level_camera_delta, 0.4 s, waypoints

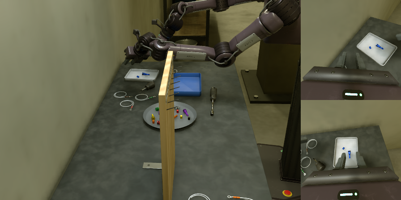R -28 603 1644, -63 77 11, 16 0 99, 32. L -137 592 1492, -48 68 55, 86 25 45, 28. Base. Camera 737, -3 48 88, 100 5 0

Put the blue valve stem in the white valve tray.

done
